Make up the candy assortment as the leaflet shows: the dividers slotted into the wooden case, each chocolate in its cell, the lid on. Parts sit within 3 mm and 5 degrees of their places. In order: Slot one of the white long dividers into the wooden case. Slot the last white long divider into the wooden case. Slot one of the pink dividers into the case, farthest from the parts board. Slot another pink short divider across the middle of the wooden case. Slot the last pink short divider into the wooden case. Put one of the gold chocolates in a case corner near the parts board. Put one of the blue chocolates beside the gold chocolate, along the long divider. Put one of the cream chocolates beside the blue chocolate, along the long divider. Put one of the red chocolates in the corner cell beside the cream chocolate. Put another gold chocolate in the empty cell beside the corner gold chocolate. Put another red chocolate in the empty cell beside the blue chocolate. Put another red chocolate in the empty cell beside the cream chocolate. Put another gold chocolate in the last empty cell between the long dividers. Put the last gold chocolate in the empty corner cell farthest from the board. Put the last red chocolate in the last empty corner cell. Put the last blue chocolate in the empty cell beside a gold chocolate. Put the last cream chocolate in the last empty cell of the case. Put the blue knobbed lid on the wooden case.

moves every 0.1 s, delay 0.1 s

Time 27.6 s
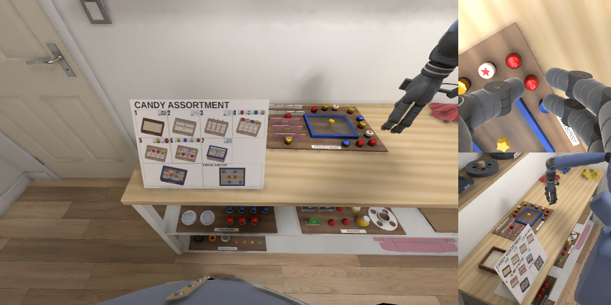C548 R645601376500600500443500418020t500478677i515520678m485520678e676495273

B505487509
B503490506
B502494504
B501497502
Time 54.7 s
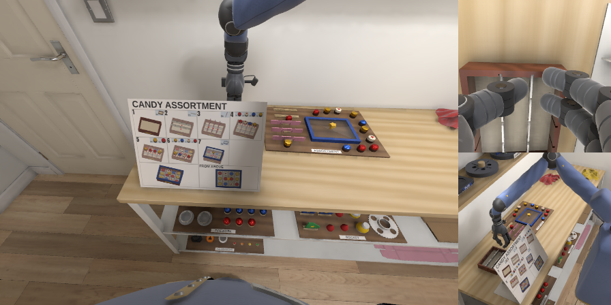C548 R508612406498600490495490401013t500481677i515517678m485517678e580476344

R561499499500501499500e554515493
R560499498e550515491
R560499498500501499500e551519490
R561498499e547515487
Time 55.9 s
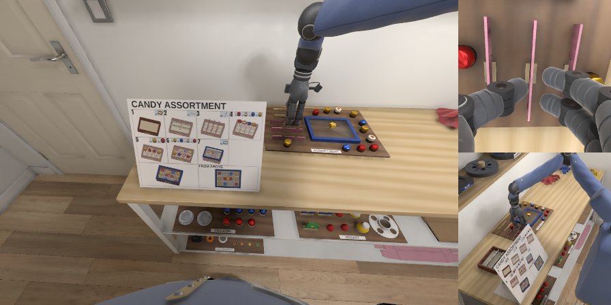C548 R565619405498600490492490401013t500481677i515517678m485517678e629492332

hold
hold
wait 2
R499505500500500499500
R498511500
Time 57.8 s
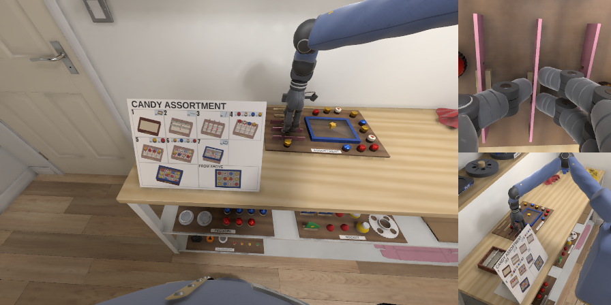C548 R565628405499600490492490401002t500486677i515512678m485511679e629498335

Rt500501499i500499499m500498499
Rt500507497i500494497m500494497
Rt500514492i500489494m500489494
Rt500519490i500486493m500485493
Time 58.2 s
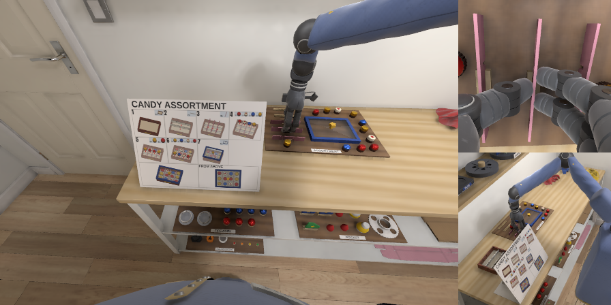C548 R565628405499600490492490401000t500488676i515510678m485509678e629498335

Rt500518491
R499493499
R499485499
R496474500500503499500
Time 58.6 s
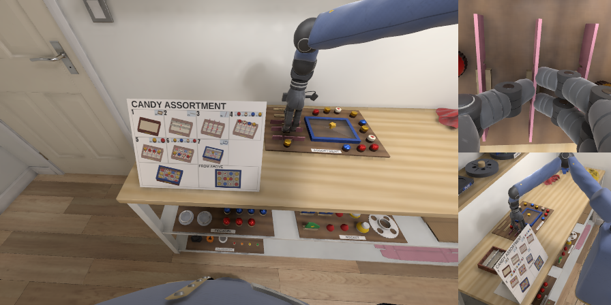C548 R565626404499600490492490401000t500489676i515509677m485509678e629497335

R490465500500509499500e495485496
R476466501500515500500e490488500
R457476503500521500500e482498510
R443487504500525500500e475507519
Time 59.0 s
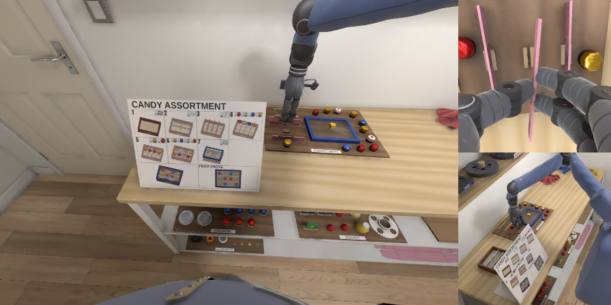C548 R558614405498600491475491404000t500489676i515509677m485509678e627491333

R437495504500526500500e472511523
R437498503500527500500e471514523
R438499503500527500500e470515522
R438499503500526501500e469515521
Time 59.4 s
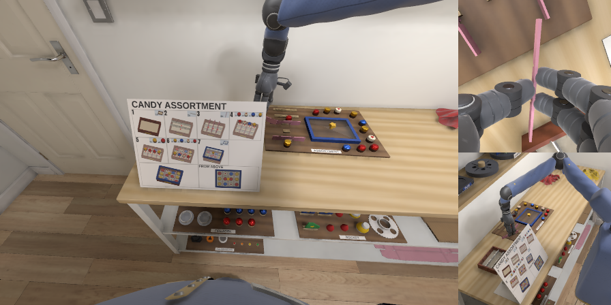C548 R531612407495600492440491421000t500489676i515509677m485509678e615494342

R438499503501526501500
R438499503501527500500
R438499503500527500500
R437499504500526501500e460514518
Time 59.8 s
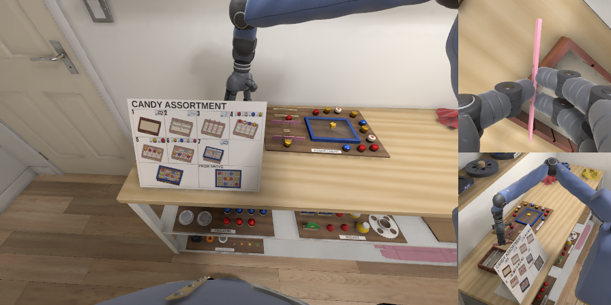C548 R504612409492600495413491451000t500489676i515509677m485509678e600500351

R437499503501526501500e456504513
R443500502501524500500e455498509
R452502502501521500500e461503508
R464506502501517501500e473511508
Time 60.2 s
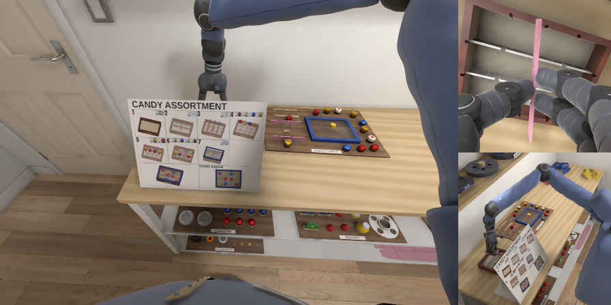C548 R479612411491600498401491486000t500489676i515509677m485509678e580502357

R477511501501512501500
R488510501500508501500
R494507499500504500500
R498504498501502500500
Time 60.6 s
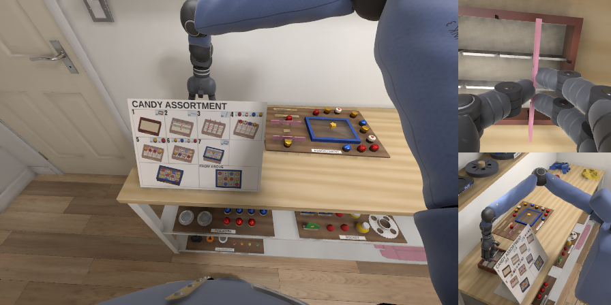C548 R470616412490600500401490503000t500489676i515509677m485509678e572506359

hold
hold
hold
R499501499
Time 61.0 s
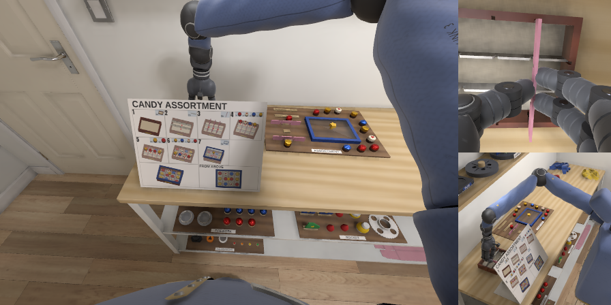C548 R470617412490599501401490504000t500489676i515509677m485509678e572507360

R499503498500499501500i500487495m500484493
R499503498
R499502499
R499501500
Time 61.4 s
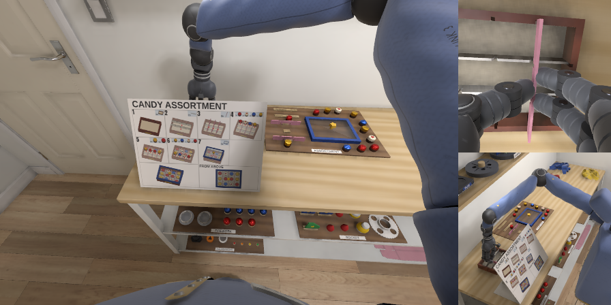C548 R470619411489599501401489503000t500489676i515509678m485508678e573508360

R499501500
R500501499
hold
R499500499
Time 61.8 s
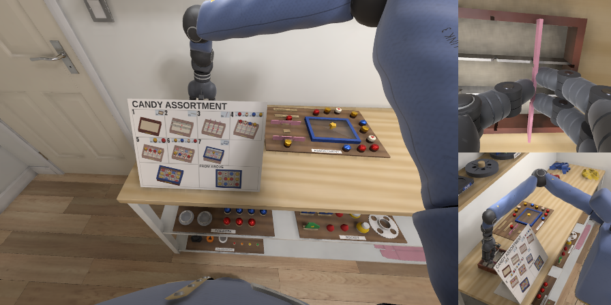C548 R470620412489599501401489503000t500489676i515509678m485508678e573509360

R497500500
R497501500
R499501499
hold
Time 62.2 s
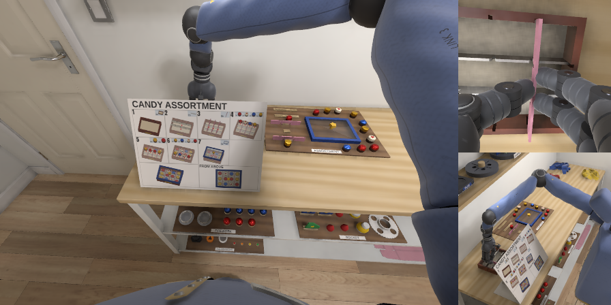C548 R470620412489599501401489503000t500489676i515509678m485508678e573509360

hold
hold
R499496499
R499492499
R499490499
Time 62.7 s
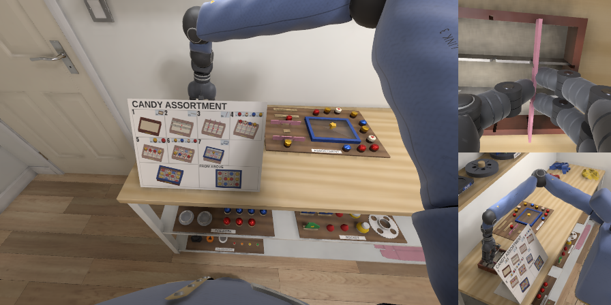C548 R470620412489599501401489503000t500489676i515509678m485508678e573509360

R499492499
hold
hold
hold
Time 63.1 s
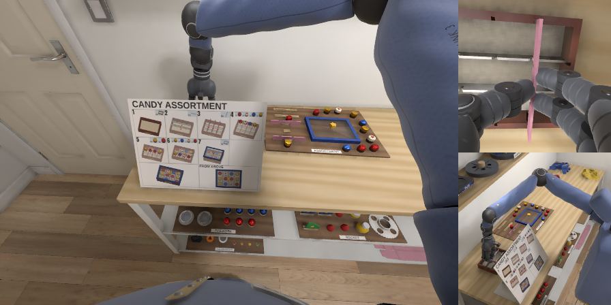C548 R470617412489599501401489503000t500489676i515509678m485508678e573507360

R500501499500499500500
R500503499
R499504499500499500500
R499504500
R499503500
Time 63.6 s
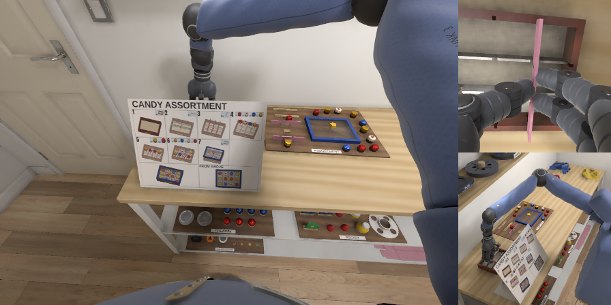C548 R470619412489599500401489502000t500489676i515509678m485508678e573508360

R499502499
hold
R500500499
R499500499
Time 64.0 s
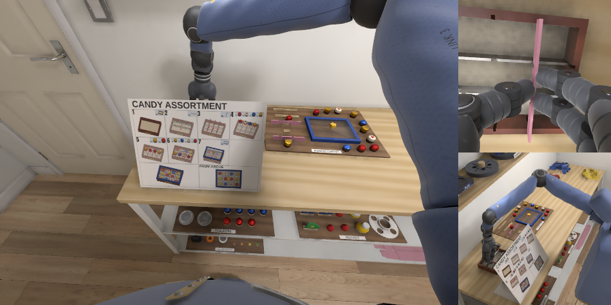C548 R470620412489599500401489502000t500489676i515509678m485508678e573509360

R497500499
R498501499
R499501499
R500501499
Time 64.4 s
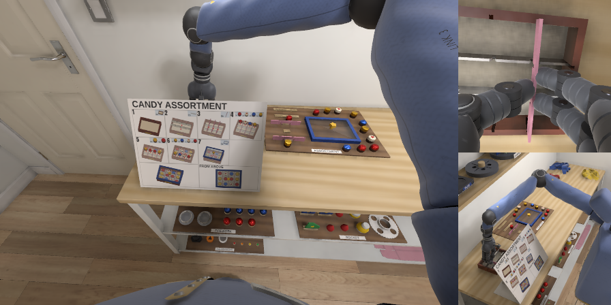C548 R470621412489599500401489502000t500489676i515509678m485508678e573510360

hold
hold
hold
R499501499
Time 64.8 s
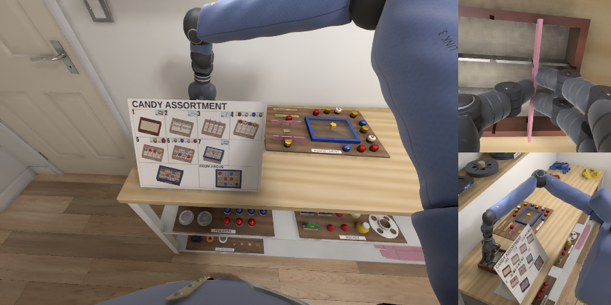C548 R470621412489599500401489501000t500489676i515509678m485508678e573510361

R499503499501500500500t500516493i500486494
R499504499
R499503499e497501501
R499502499
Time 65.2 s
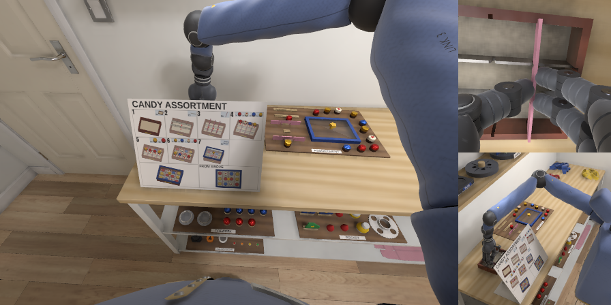C548 R470623412489599501401489501000t500489676i515509678m485508678e573511361

hold
hold
hold
Rt500509496i500493497m500492496
Rt500500499i500499500m500499500
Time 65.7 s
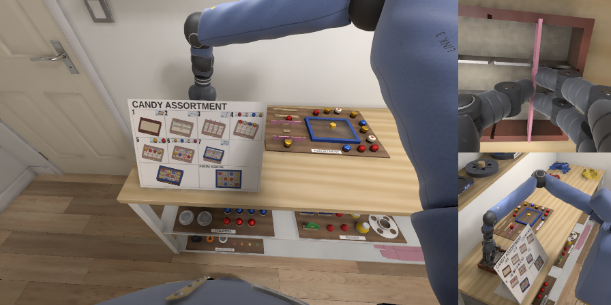C548 R470624412489599501401489501000t500489676i515509678m485508678e573511361

Rt500498500i500501500m500501500
Rt500498500i500503500m500503500
Rt500497500i500504500m500504500
Rt500495500i500507500m500508500
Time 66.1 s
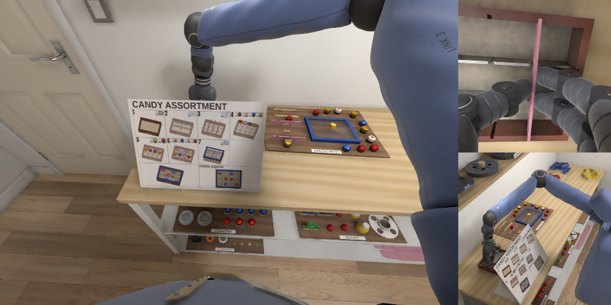C548 R470624412489599501401489501002t500486676i515511678m485510678e573511361

Rm500506500
Rt500498500
hold
Rm500501500
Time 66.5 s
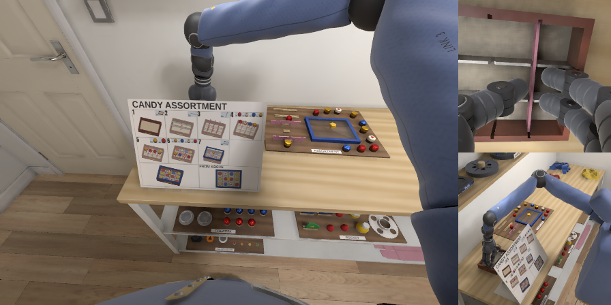C548 R470624412489599501401489501013t500482676i515517678m485517678e573511361

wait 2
R499494500
R499485500
R504477498500497499500
R514473496500491499500
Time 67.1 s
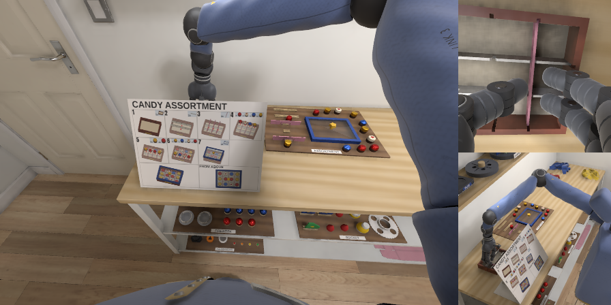C548 R470620412489599501401489501013t500481676i515518678m485517678e573509360

R528476494500485500500
R544486490499481500500e537484487
R554494489499478500500e542487486
R557497488499477500500e544489485
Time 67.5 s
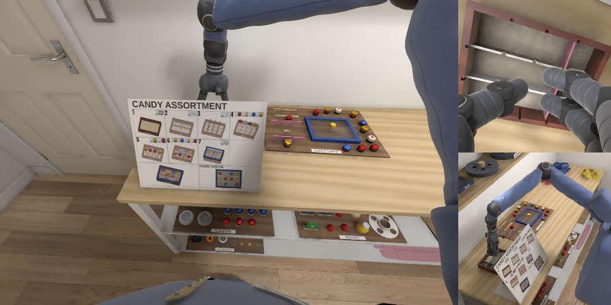C548 R485612408489599498403489477013t500482676i515518678m485517678e583501356

R557498488500478499500e541489484
R557500488500477499500e539490482
R556499488499477499500e537490481
R557498488499478499500e535491481
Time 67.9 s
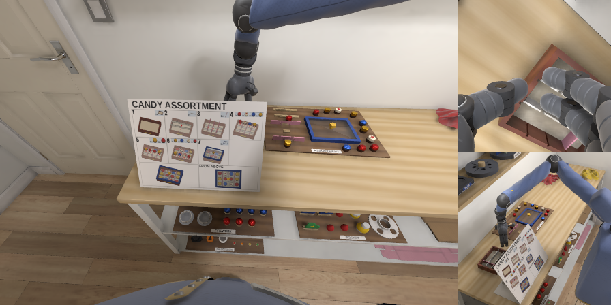C548 R511612403491599495417489445013t500482676i515518678m485517678e603495348

R557498488499478499500e533490480
R556499487499477499500e531491479
R555498488500477499500e529491479
R556499488500478499500e529491478
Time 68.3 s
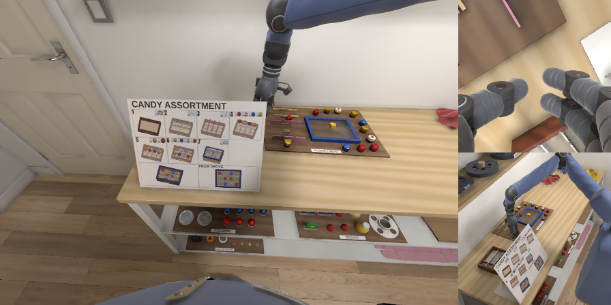C548 R536612398493599492440490420013t500482676i515518678m485517678e618490338

R557498488500478499500e527491477
R556499487500477499500e526493477
R551501489500479499500e522495480
R542506490500482499500e520502486
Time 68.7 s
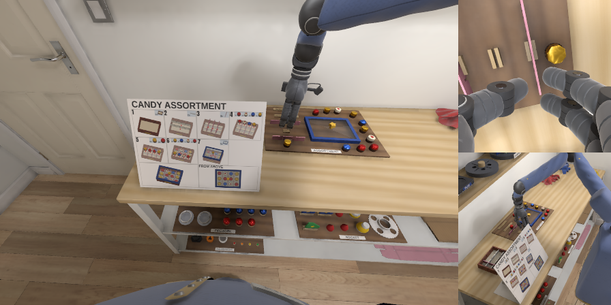C548 R561612393497600491470490405013t500482676i515518678m485517678e632486327

R529511493500486499500e519516495
R518513496500490499500e514520501
R509512498500494499500e506514503
R502508499500496499500e500507504
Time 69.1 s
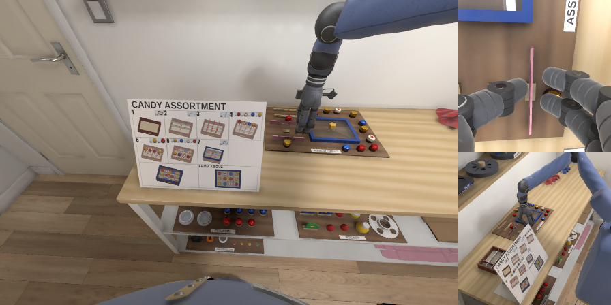C548 R573617390499600490489490401013t500482676i515518678m485517678e640490322

R499503498e499505504
R499500498500499499500
R499499499
hold
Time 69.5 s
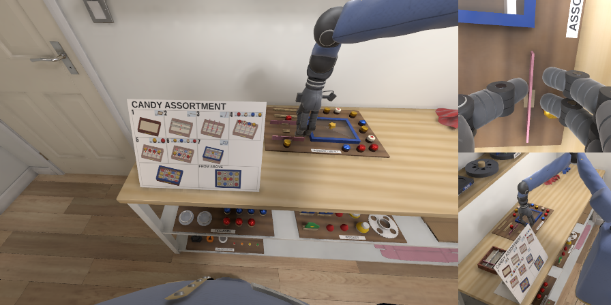C548 R573619390500600490492490401013t500482676i515518678m485517678e641492323

hold
hold
R499505499
R498511499
R498514499
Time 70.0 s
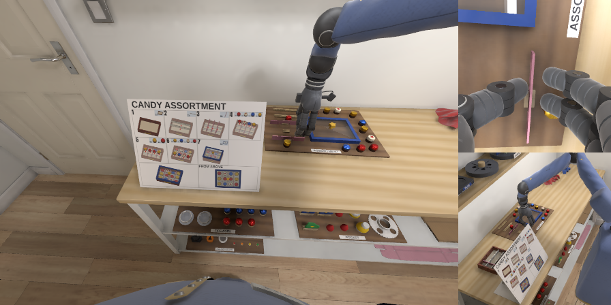C548 R573620390500600490492490401013t500482676i515518678m485517678e640492323

R499513500
R499511499
R499508499
R499504499
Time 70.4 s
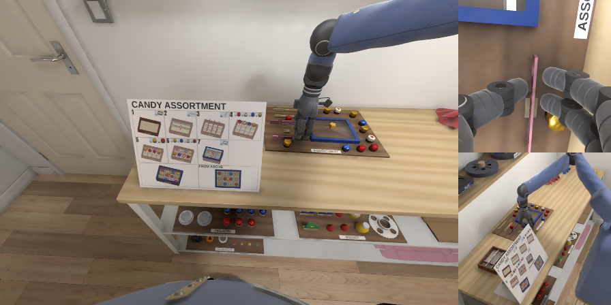C548 R573627390500599490492490401013t500482676i515518678m485517678e640496325

hold
R499499499
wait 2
Rt500504500i500495500m500495500
hold
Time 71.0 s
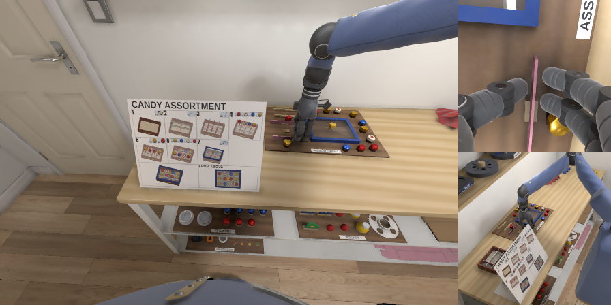C548 R573628390500600490492490401013t500482676i515518678m485517678e641497326

Rt500504500i500495500m500495500
Rt500504501i500495500m500494500
Rt500504500i500495500m500495500
Rt500505500i500495500m500495500
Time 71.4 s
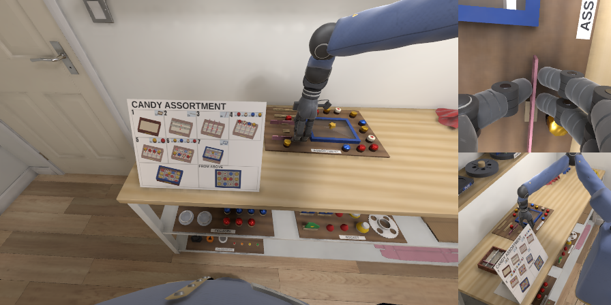C548 R573628390500600490492490401003t500486677i515512678m485512678e641497326

R499494500t500504498i500497498m500497498
R499486500t500511495i500492496m500492496
R496475500500503500500t500517491i500487493m500487493e499489494
R491466500500509500500t500518490i500486493m500485493e497485493
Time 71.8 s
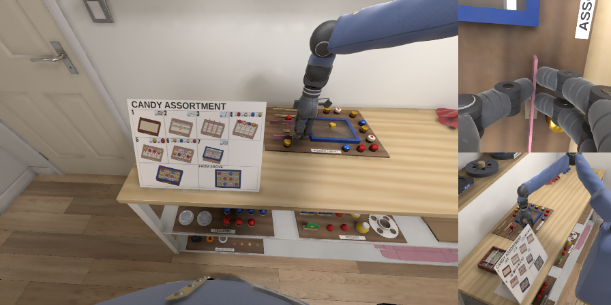C548 R573626390500600490492490401000t500488677i515510678m485510678e641496325

R478466501500515500500t500518491i500486494e491489501
R458475504500521500500e482496513
R444487507500525500500e475503522
R440495507500526500500e472509526
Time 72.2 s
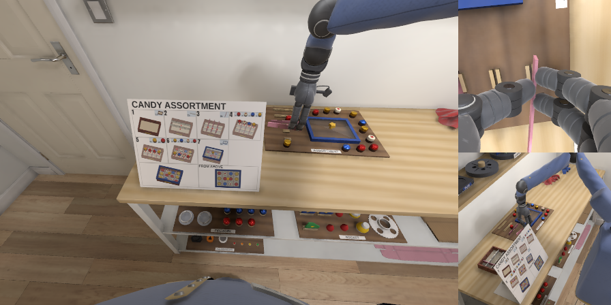C548 R563613392498600491471491405000t500489676i515509678m485509678e636490326

R440497507500527500500e472512526
R440499506500527501500e471513526
R440499506500526501500e470513525
R439499506501526501500e469513524
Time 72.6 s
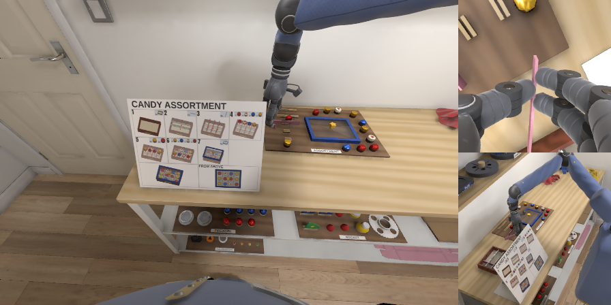C548 R537612395495600492436490424000t500489676i515509678m485509678e623493336

R439499506501527500500e467513523
R439499506501527500500e464514523
R440499506500526501500e463515522
R440499507501526501500e461513520
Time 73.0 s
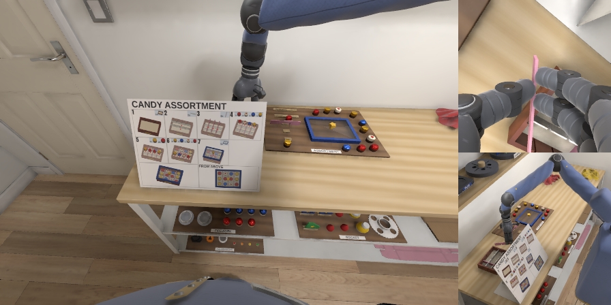C548 R511612398492600495411491455000t500489676i515509678m485509678e607498347

R444500506501525501500e461513518
R452503504501521501500e466513515
R465506503501516501500
R478510501501512500500
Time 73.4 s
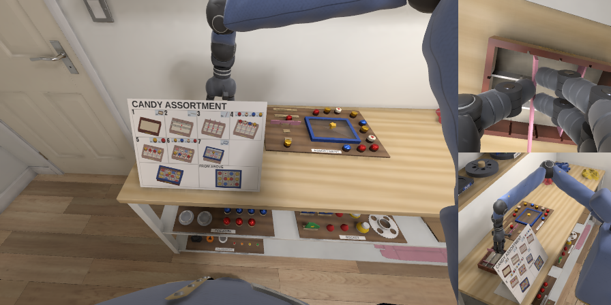C548 R487612401490600499401490490000t500489676i515509678m485509678e591502355

R488511501500508500500
R494508500500505501500
R498504499
hold
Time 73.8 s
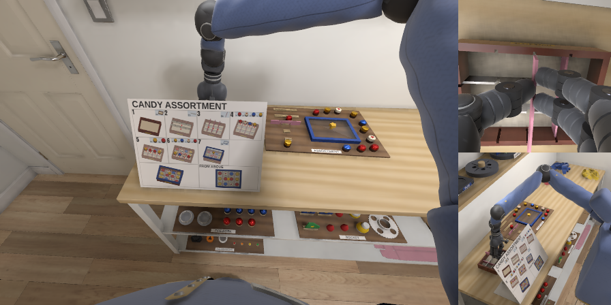C548 R481617402490600500401490503000t500489676i515509678m485509678e586507357

R499499499501500500500
hold
hold
R499501499
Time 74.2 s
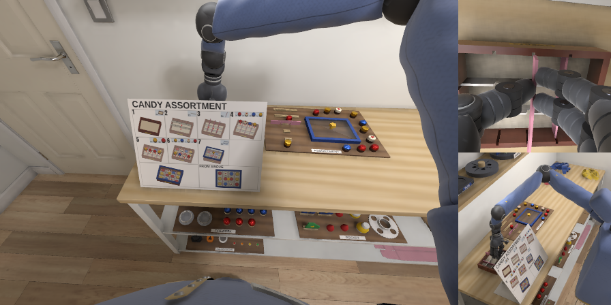C548 R481617402490599501401490504000t500489676i515509678m485509678e586507357

R499502499500500499500
R499503499
R498502499
R499502499
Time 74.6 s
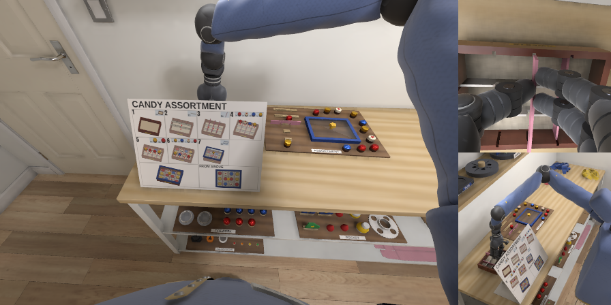C548 R481619402490600501401490504000t500489676i515509678m485509678e585508358

R499501499
R500501498
hold
R499500499
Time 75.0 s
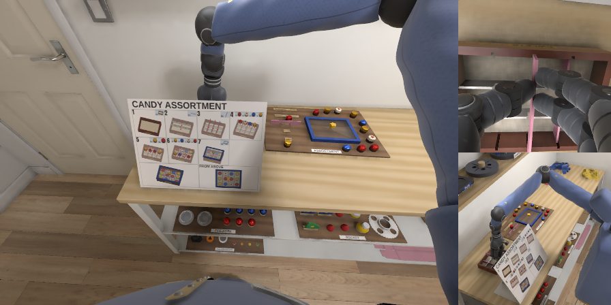C548 R481620402490600501401490504000t500489676i515509678m485509678e585508358

R497500500
R498501500
R499501499
R500501499
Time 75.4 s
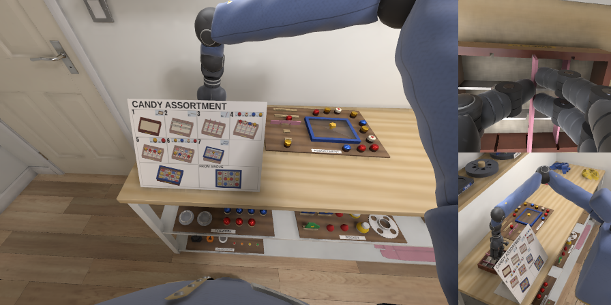C548 R481620402491600501401490504000t500489676i515509678m485509678e585509358

hold
hold
hold
R499501499
R499504499500500501500
